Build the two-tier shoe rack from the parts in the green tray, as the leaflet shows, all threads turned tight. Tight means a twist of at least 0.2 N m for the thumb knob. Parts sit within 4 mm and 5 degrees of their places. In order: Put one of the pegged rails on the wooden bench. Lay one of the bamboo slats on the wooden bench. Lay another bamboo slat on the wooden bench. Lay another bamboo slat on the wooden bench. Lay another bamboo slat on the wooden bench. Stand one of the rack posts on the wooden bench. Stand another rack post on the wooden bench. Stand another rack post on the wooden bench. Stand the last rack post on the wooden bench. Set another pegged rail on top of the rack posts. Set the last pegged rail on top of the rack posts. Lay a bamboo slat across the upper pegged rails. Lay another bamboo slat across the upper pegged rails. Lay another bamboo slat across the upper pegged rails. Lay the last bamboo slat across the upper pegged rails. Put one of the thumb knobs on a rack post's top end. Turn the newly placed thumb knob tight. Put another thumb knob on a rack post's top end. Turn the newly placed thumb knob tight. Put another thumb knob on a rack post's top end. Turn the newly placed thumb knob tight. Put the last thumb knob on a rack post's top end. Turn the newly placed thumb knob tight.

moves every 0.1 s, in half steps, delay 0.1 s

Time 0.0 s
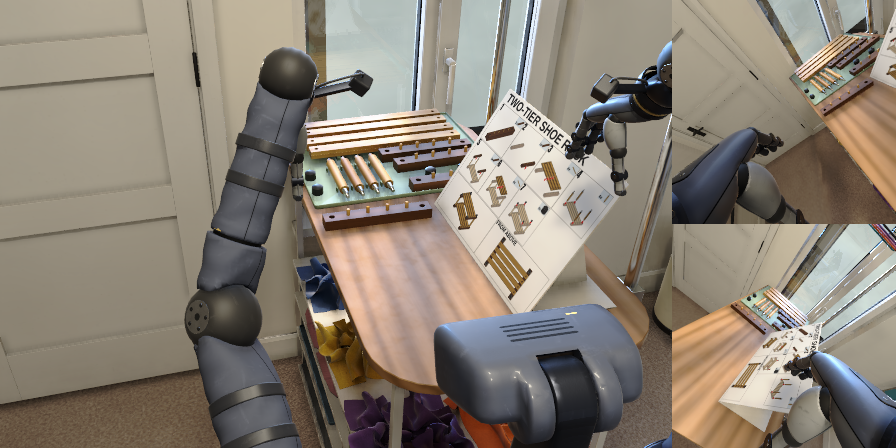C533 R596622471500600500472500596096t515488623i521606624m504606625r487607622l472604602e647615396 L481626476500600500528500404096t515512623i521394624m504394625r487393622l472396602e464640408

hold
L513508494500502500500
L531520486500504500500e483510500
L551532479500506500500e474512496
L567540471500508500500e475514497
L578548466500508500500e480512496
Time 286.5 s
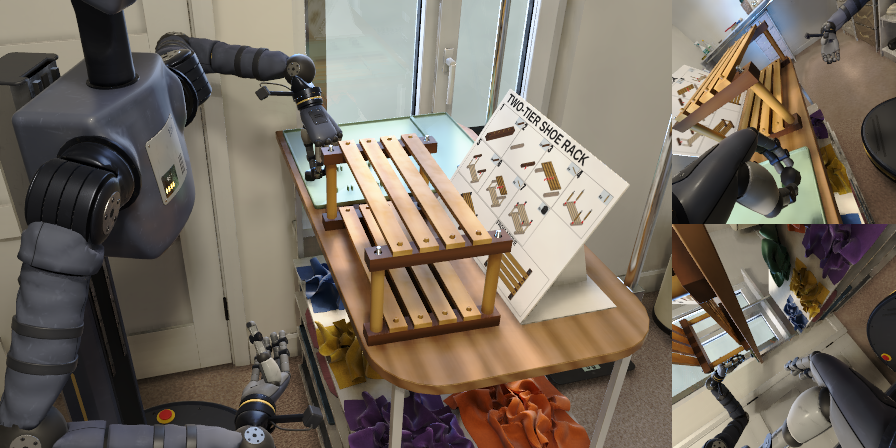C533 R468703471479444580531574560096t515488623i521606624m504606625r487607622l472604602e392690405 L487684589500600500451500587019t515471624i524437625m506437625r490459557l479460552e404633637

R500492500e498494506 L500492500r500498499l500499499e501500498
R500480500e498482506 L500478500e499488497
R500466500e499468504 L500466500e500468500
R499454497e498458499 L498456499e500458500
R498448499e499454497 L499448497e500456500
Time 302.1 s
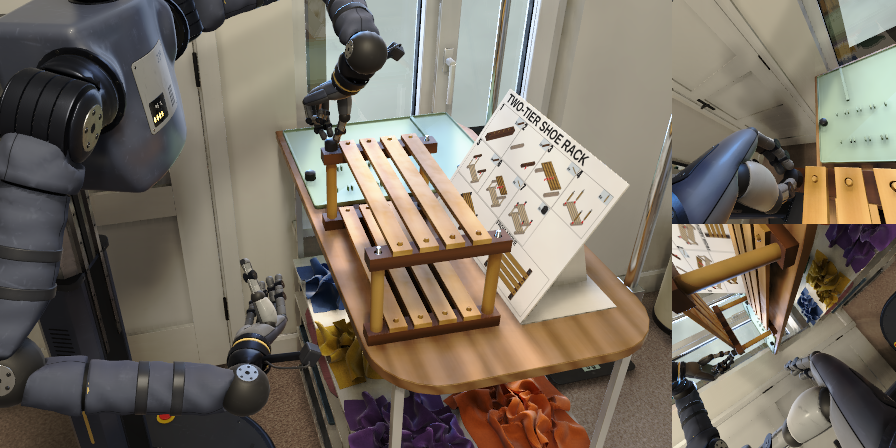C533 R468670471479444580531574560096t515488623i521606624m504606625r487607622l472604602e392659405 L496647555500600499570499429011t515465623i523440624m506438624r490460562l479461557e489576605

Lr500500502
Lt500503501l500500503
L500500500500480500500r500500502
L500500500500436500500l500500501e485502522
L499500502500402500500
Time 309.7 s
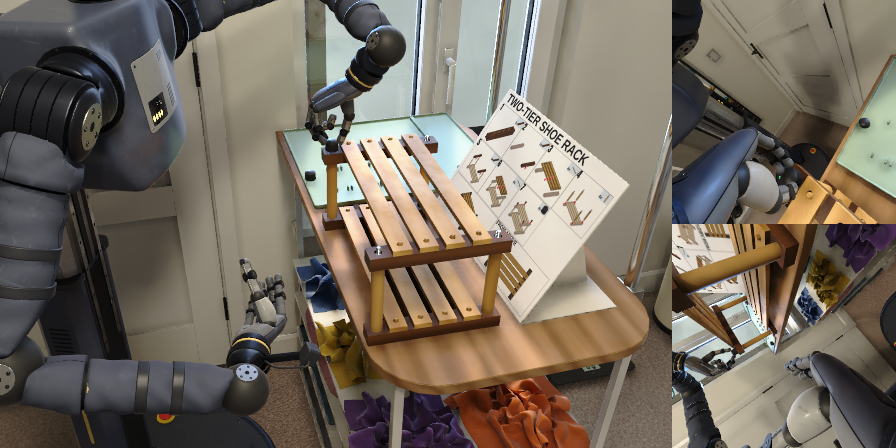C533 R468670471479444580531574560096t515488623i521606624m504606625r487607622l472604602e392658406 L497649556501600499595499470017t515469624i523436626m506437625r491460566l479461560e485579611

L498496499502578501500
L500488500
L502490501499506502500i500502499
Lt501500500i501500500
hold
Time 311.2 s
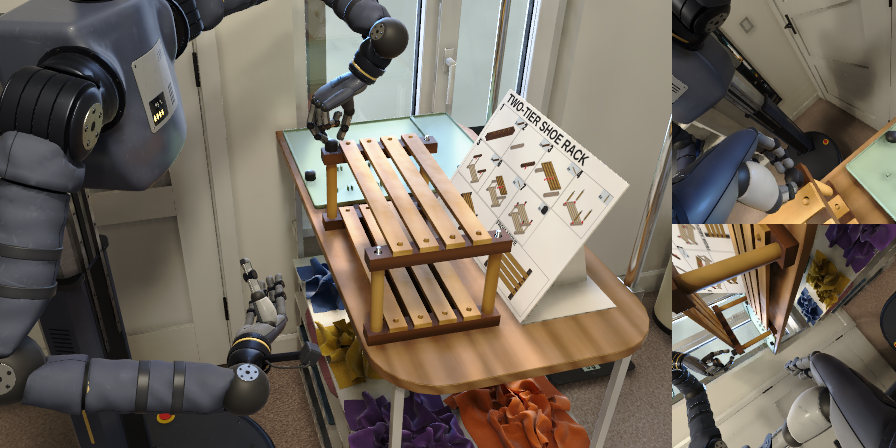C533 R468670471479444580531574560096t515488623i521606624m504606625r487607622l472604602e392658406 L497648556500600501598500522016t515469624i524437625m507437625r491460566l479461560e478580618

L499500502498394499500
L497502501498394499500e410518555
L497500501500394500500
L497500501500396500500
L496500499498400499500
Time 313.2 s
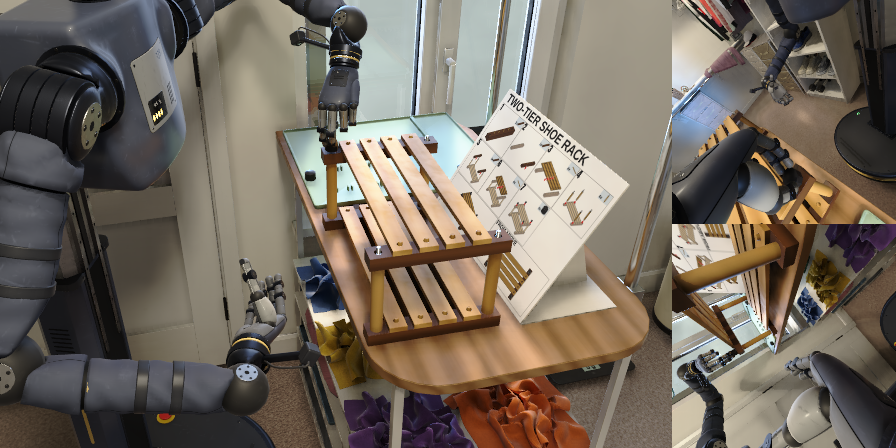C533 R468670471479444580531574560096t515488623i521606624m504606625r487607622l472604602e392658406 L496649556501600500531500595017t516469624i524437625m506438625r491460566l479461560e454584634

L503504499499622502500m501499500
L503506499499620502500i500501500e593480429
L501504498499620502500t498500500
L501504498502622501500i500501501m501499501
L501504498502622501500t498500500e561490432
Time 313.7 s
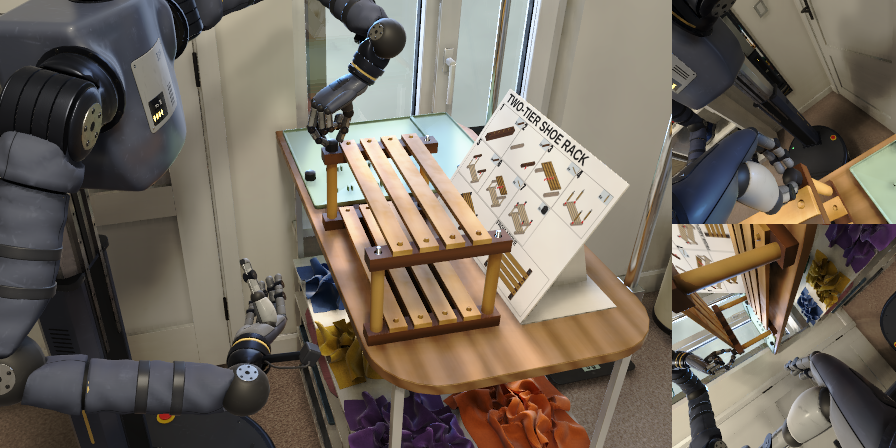C533 R468670471479444580531574560096t515488623i521606624m504606625r487607622l472604602e392658406 L496649556501600499599499515017t516469624i524437625m506437625r491460566l479461560e479579617

L501504498500620500500
L501502498501606503500m500500501e534482453
L501494498501562503500t498500500
L501488498i500502499
hold
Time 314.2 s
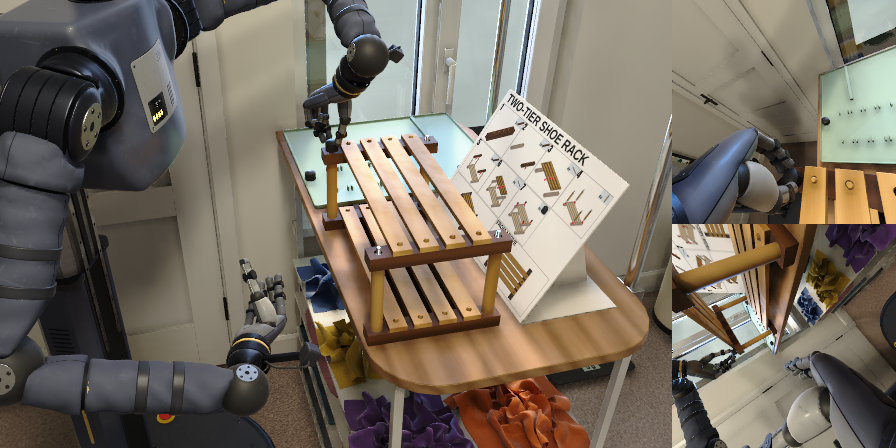C533 R468670471479444580531574560096t515488623i521606624m504606625r487607622l472604602e392658406 L496649555500600500572499430018t514469624i524437626m507437626r491460566l479461560e489576605

L499496502500502500500t501500500i500500499m500501499
hold
hold
L500500500500454500500i500499500
L502502501500406500500
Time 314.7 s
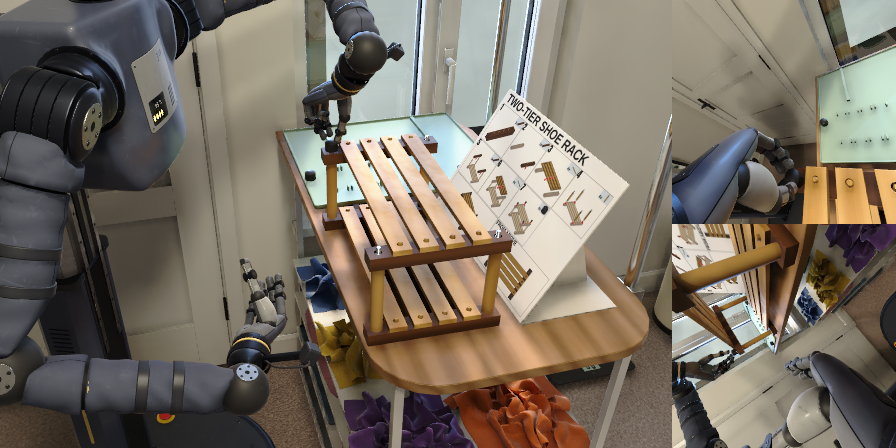C533 R468670471479444580531574560096t515488623i521606624m504606625r487607622l472604602e392658405 L496648556500600500570500429016t514469624i524438625m507437625r491460566l479461560e489575605

L501502503499388502500e464512548
L499500504499388502500
L499500502500388500500e444510560
L497500501500388500500
L498500499498388499500
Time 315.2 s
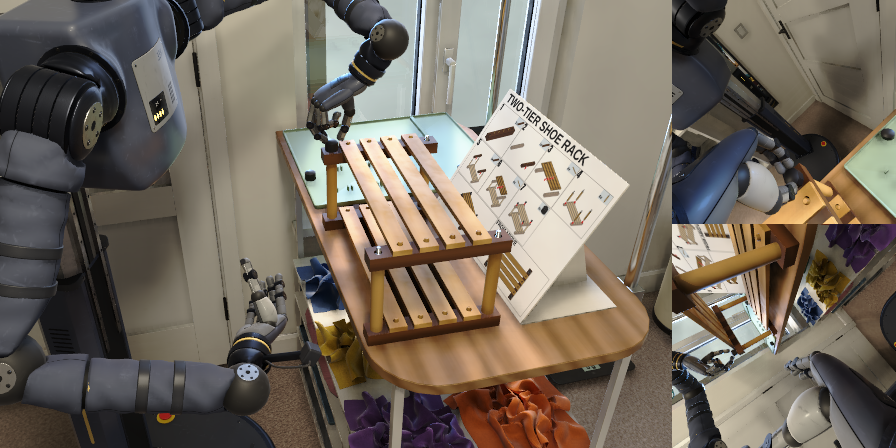C533 R468670471479444580531574560096t515488623i521606624m504606625r487607622l472604602e392658406 L497648556500600500599500517017t515469624i524437625m507437625r491460566l479461560e479579617

L497500501498386499500e410512564
L499500502498386499500
L497500501498388499500
L498500499500390500500
L498500499500394500500
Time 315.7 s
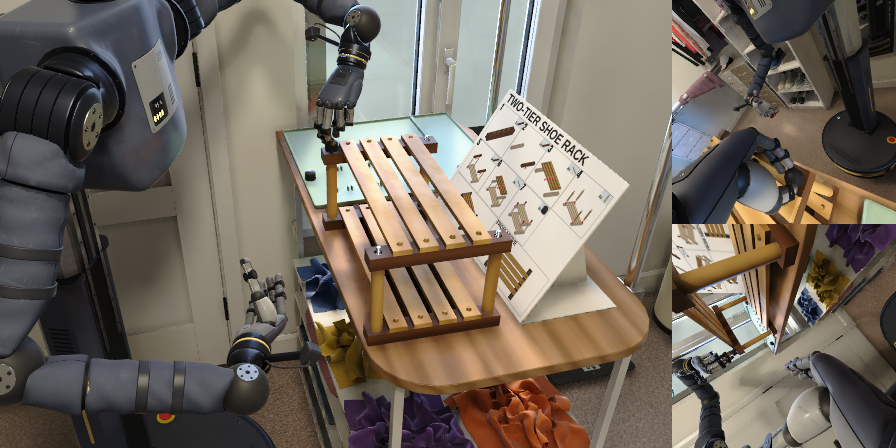C533 R468670471479444580531574560096t515488623i521606624m504606625r487607622l472604602e392658405 L496648556500600500534500594017t515469624i524437625m507437625r491460566l479461560e455583633

L498500499498404499500
L498500499499414497500
L498502499501426498500
L499506497500456500500
L501512498500492500500m499500500
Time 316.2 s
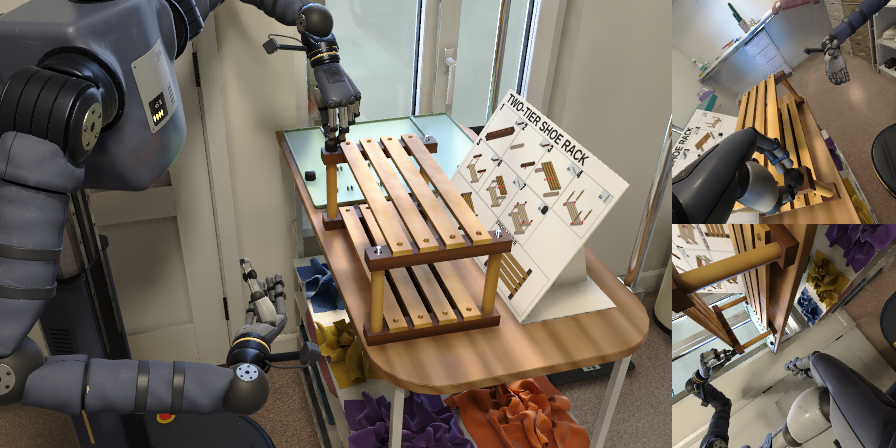C533 R468670471479444580531574560096t515488623i521606624m504606625r487607622l472604602e392658405 L496648556500600500452500588017t515469624i524437625m507437625r491460566l479461560e436589639

L500512500500532500500
L500506500499564502500
L501506503499582502500
L504506501500594500500
L502506501500604500500e590474469
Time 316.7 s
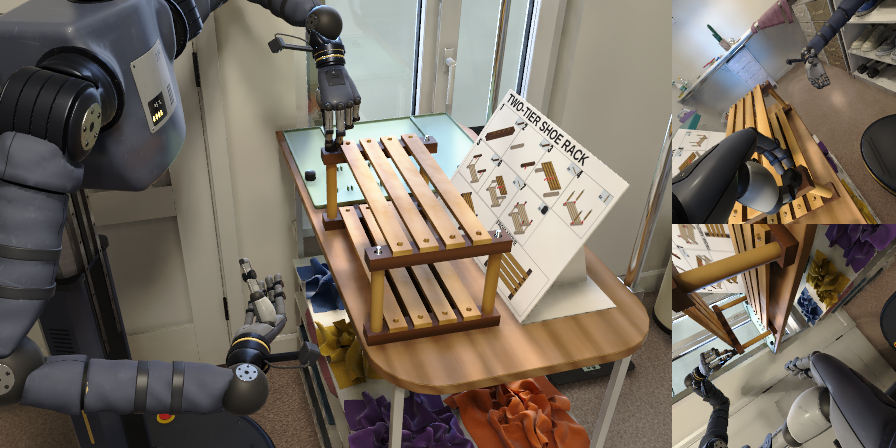C533 R468670471479444580531574560096t515488623i521606624m504606625r487607622l472604602e392658405 L496649556500600500482500598017t515469624i524437625m506437625r491460566l479461560e442588638

L503504499499614502500m501500500
L503504499499618502500
L503506499499620502500m501500501
L501504498500622500500e597484433
L501504498500622500500i500501501
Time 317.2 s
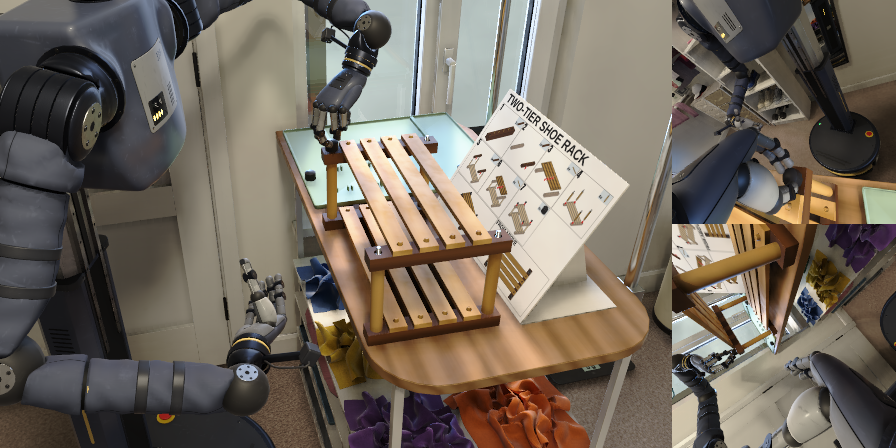C533 R468670471479444580531574560096t515488623i521606624m504606625r487607622l472604602e392658406 L496649556501600500575500566017t516469624i524437625m507437625r491460566l479461560e467583627

L503504499502622501500t498500501e578480428
L501506498501620503500e567478429
L501504498501620503500
L501506498502622501500e544488444
L501506498502616501500i499501499
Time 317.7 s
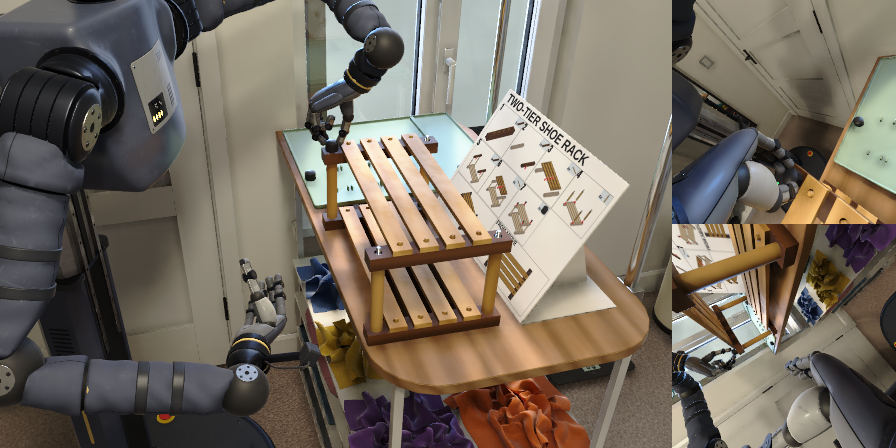C533 R468670471479444580531574560096t515488623i521606624m504606625r487607622l472604602e392658405 L496649556501600499593499463017t515469625i524437626m507437626r491460566l479461560e486578610

L501498498501576503500
L500490500501530503500t498500499m499500499
L502490501
L500494500500502500500t500500499
Lt501500500i501499500
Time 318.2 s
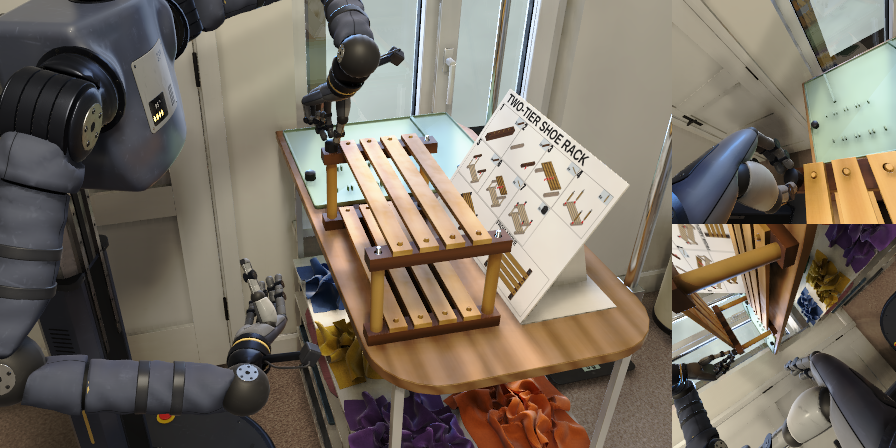C533 R468670471479444580531574560096t515488623i521606624m504606625r487607622l472604602e392658406 L497648556500600500559500419016t514469624i523438625m506437625r491460566l479461560e490576604

hold
L500500500500496500500
L500500500500460500500e494500509
L500502500499418502500
L501502503499398502500e475512535
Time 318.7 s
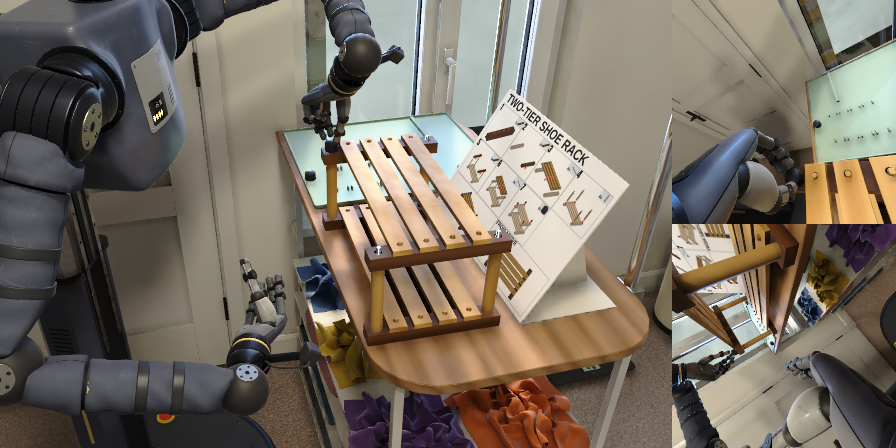C533 R468670471479444580531574560096t515488623i521606624m504606625r487607622l472604602e392658406 L496648555501600500567500426017t515469624i524437625m506437625r491460566l479461560e489576605

L500502504500394500500
L499498502500394500500e455508553
L499498502500394500500
L499500502500394500500e438508559
L499502502498394499500
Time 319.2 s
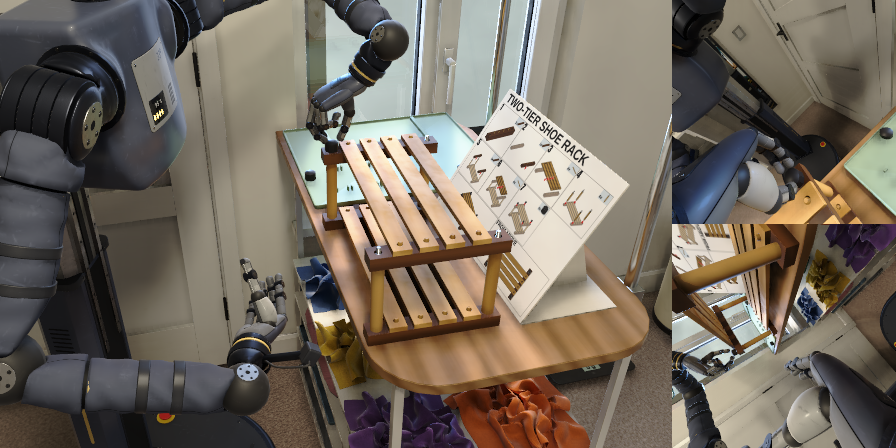C533 R468670471479444580531574560096t515488623i521606624m504606625r487607622l472604602e392658406 L497648556500600500599500514017t515469624i524437625m506437625r491460566l479461560e480579617

L499500502498394499500
L497500501500394500500
L497500501501394498500e407514551
L496500500501396498500
L496500499498398499500
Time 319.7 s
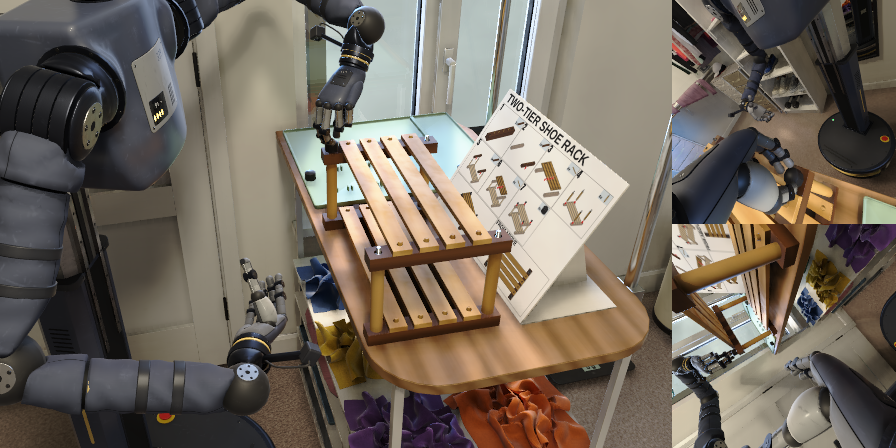C533 R468670471479444580531574560096t515488623i521606624m504606625r487607622l472604602e392658406 L497648556500600501542500591017t515469624i524437625m506437625r491460566l479461560e458583632

L498500499498402499500
L498498499501410498500
L499500497500418500500
L499502497500426500500
L499506497500452500500
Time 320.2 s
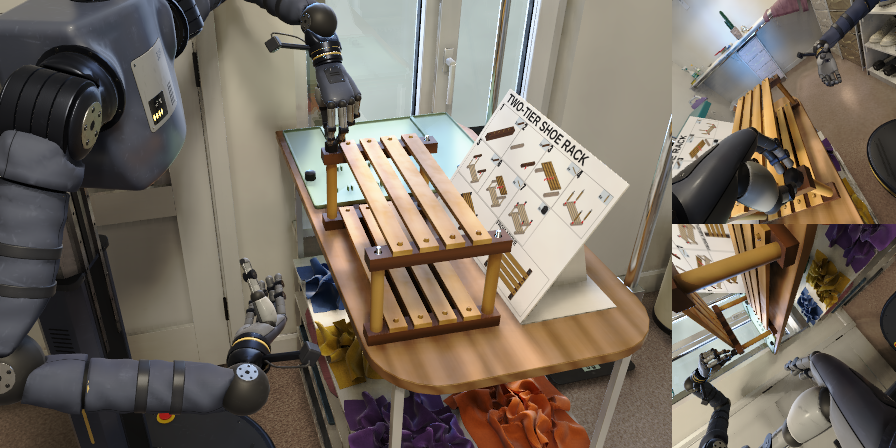C533 R468670471479444580531574560096t515488623i521606624m504606625r487607622l472604602e392658406 L496648556500600500457500590017t515469624i524437625m506437625r491460566l479461560e438589639

L500512500500484500500
L501512503500524500500m501500501
L501506503500558500500
L502506501500576500500
L502506501500586500500i499501500
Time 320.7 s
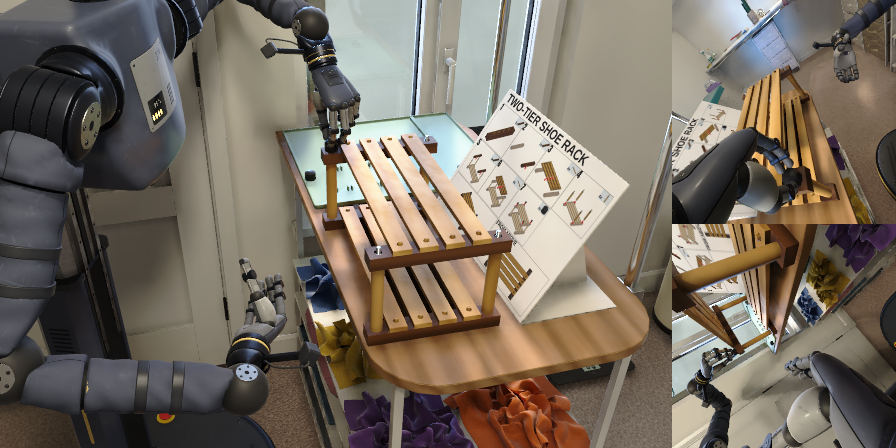C533 R467670471479444580532574560096t515488623i521606624m504606625r487607622l472604602e392658406 L496649556500600500456500590017t515469624i524437625m506437625r491460566l479461560e438589639

L502506501499594502500
L502506501499604502500
L503506499499614502500e602480459
L503506499499620502500
L503504499499620502500e604478438
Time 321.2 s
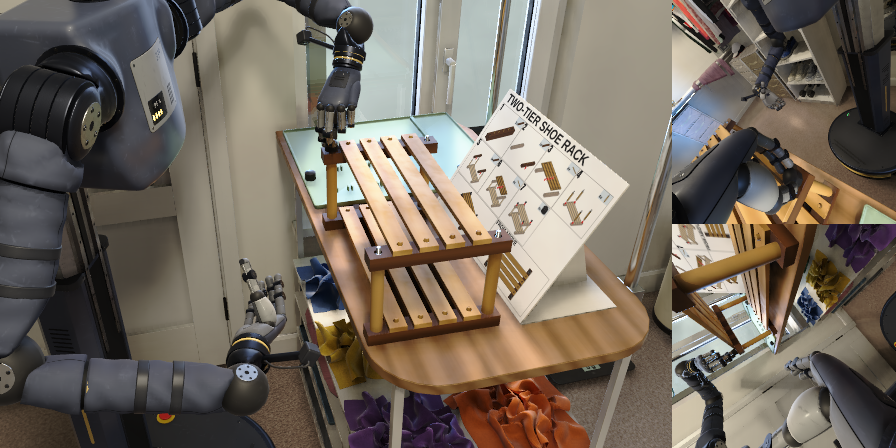C533 R468670471479444580531574560096t515488623i521606624m504606625r487607622l472604602e392658406 L496649556501600500542500591017t516469624i523437625m507437625r491460566l479461560e457585633

L501506498499620502500
L501504498500622500500i500502500
L501504498500622500500t498501500e579484426
L503506499502620501500m499500500e568474426
L501506498502620501500t498500500
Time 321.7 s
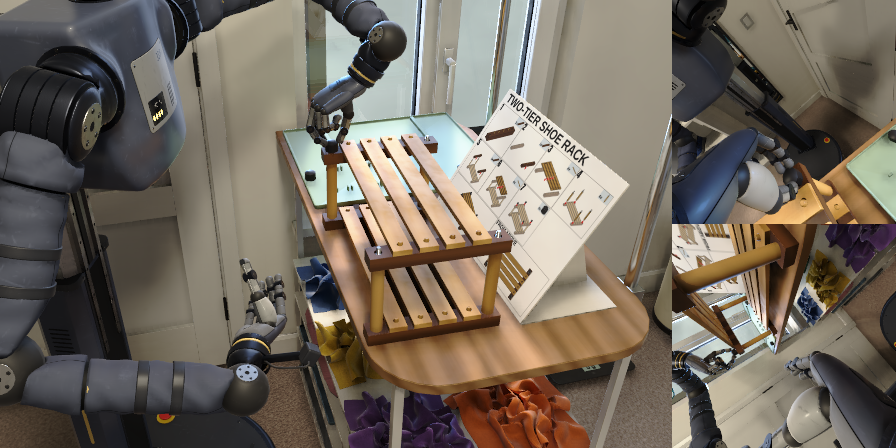C533 R468670471479444580531574560096t515488623i521606624m504606625r487607622l472604602e392658406 L496650556501600499600499503017t516469624i524437626m507437625r491460566l479461560e481581616

L499504497501622503500e541486445
L501500498501600503500
L501492498501552503500m501500500
L500488500499516502500
Lt500499500i500501499
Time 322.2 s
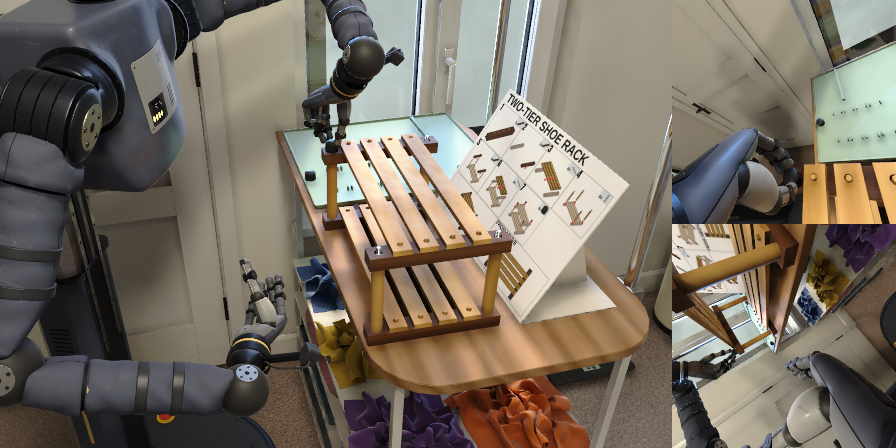C533 R468670471479444580531574560096t515488623i521606624m504606625r487607622l472604602e392658405 L496649555500600500566500425017t514470624i524438626m506437625r491460566l479461560e490577604

Lt501500500i500499500
Lt501500500
hold
L500500500500480500500
L500500500500438500500
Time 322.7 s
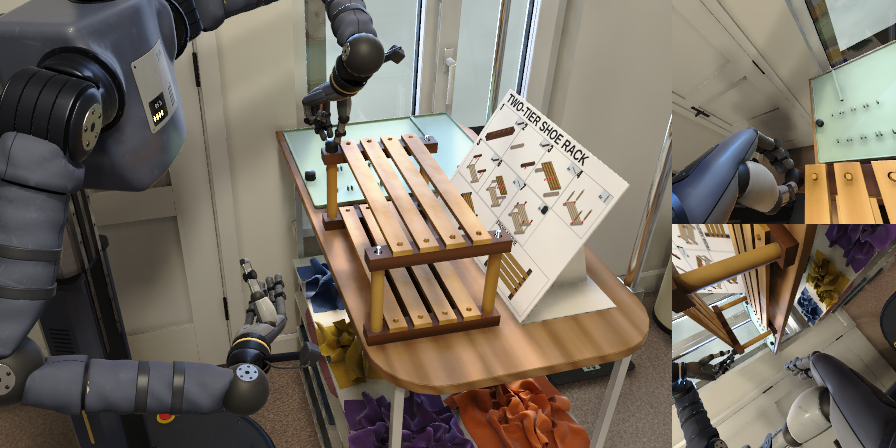C533 R468670471479444580531574560096t515488623i521606624m504606625r487607622l472604602e392658405 L496648555500600499565500424017t515469624i523437626m507437625r491460566l479461560e489576605

L501500503500406500500e476506534
L501502503500396500500
L501500503500394500500
L499500502500394500500e447512559
L497500501500394500500
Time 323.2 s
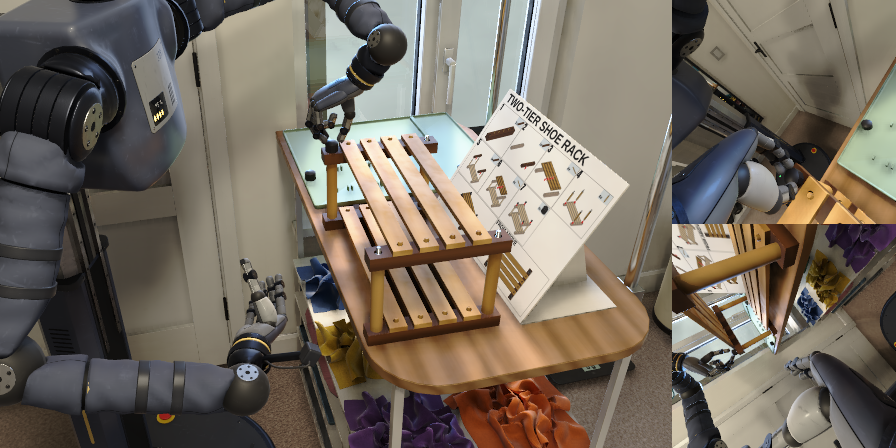C533 R468670471479444580531574560096t515488623i521606624m504606625r487607622l472604602e392658406 L497648556500600500600500493017t515469624i523437626m507437625r491460566l479461560e483579614

L497500501500394500500e428508562
L499500502498394499500
L499500502498394499500
L497500501500394500500
L496500499500394500500
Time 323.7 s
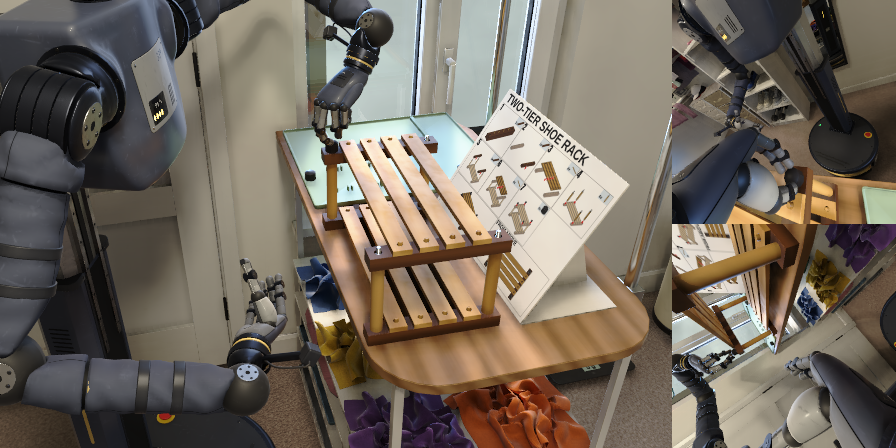C533 R468670471479444580531574560096t515488623i521606624m504606625r487607622l472604602e392658406 L497648556500600500560500580017t515469624i523437626m507437625r491460566l479461560e463582629

L498500499499398497500
L498500499499402497500
L498500499501408498500
L498500499500416500500
L499500497500420500500
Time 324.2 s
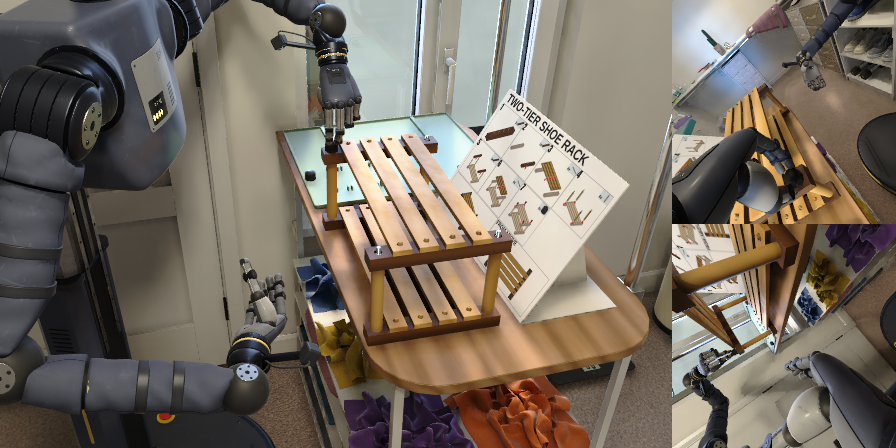C533 R468670471479444580531574560096t515488623i521606624m504606625r487607622l472604602e392658406 L496648556500600500472500596017t515469624i523437626m507437625r491460566l479461560e440588638

L499502497500434500500
L501508498500464500500
L500512500500500500500
L500510500500540500500
L501506503500566500500
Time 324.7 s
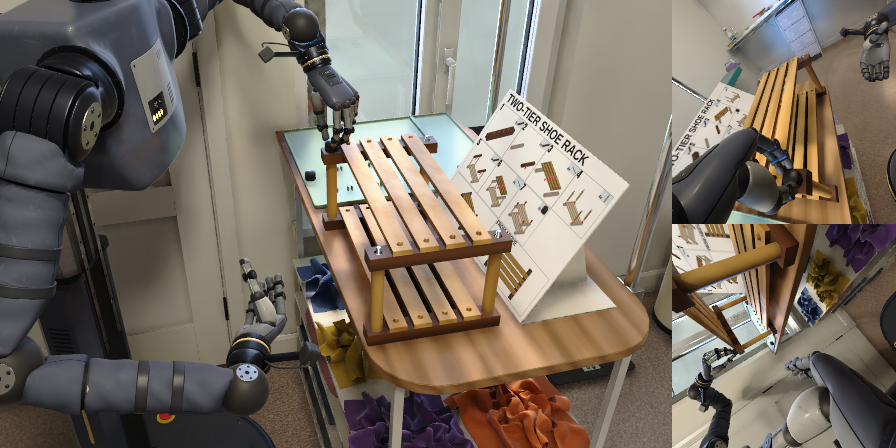C533 R468670471479444580531574560096t515488623i521606624m504606625r487607622l472604602e392658406 L496649556500600500435500576017t515469624i523437626m507438625r491460566l479461560e436589639

L501506503500578500500m500499501
Re500500500 L502506501499586502500e556482488
L502506501499592502500
L504506501500600500500
L503506499499612502500
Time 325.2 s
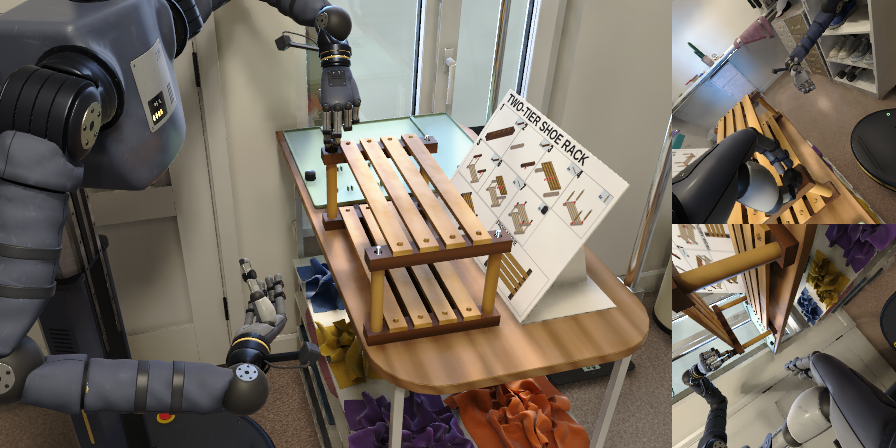C533 R468670471479444580531574560096t515488623i521606624m504606625r487607622l472604602e392658406 L496650556500600500499500600017t516469624i523437626m506437625r491460566l479461560e447586637

L503506499499620502500
L503506499499622502500t498500500i501501499
L503504499499620502500e597488433
L501504498499620502500
L501504498500622500500t496500501e577484429
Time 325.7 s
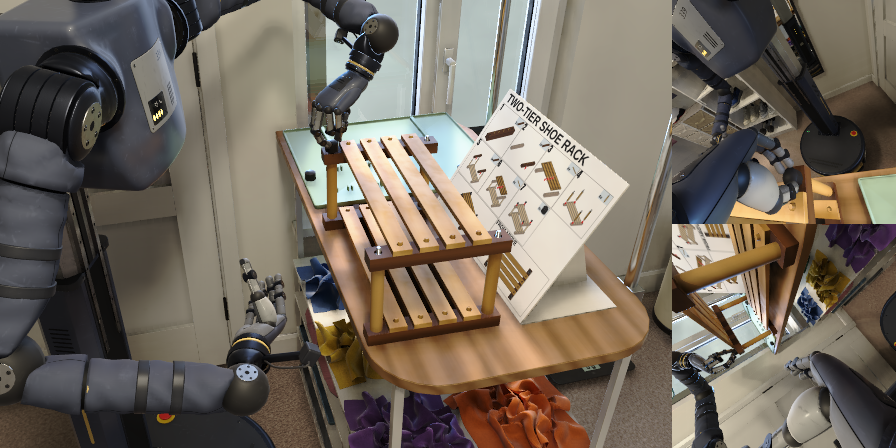C533 R468670471479444580531574560096t515488623i521606624m504606625r487607622l472604602e392658406 L496650556501600500587499549017t517469624i524437625m506437625r491460566l479461560e472582623

L501504496500622500500e570480426
L503504499502620501500i499502500e556478434
L503502499502620501500i499504500
L502496501501590503500t500499499
L503488499499544502500i499506499
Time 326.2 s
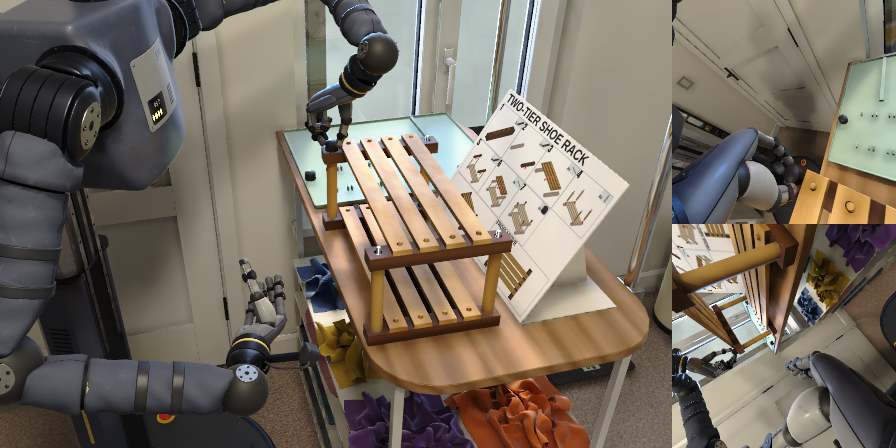C533 R467670471479444580531574560096t515488623i521606624m504606625r487607622l472604602e392658406 L496650555501600500583499445020t513470625i524434626m506437626r491460566l479461560e488578607

L504488501i499506499
Lt501500499i499503499
Lt502500500i500499500
L499498497i500497500
Lt501501500i500496500m500500499
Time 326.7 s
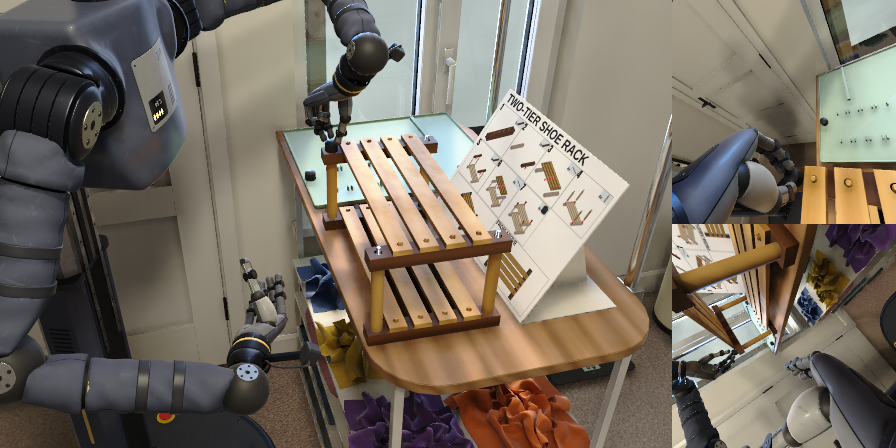C533 R468670471479444580531574560096t515488623i521606624m504606625r487607622l472604602e392658406 L497648556500600499571499430016t514469624i523440625m506436626r491460566l479461560e489577606

L500500500500474500500t500507500i500492500m500494499e497498503
L499500502500432500500
L500500504500406500500e473510537
L500502504500398500500
L499502502500396500500e454506551
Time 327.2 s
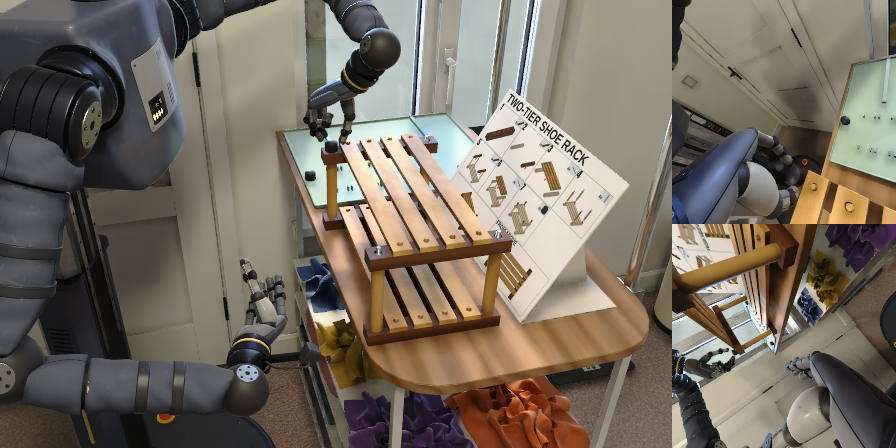C533 R468670471480444580531574560096t515488623i521606624m504606625r487607622l472604602e392658406 L497648555500600500594500465029t515475624i523431625m506431625r491460566l479461560e486578610

L497500501499398502500
L499500502500398500500
L499500502498398499500
L499500502498398499500e419512558
L497500501500398500500
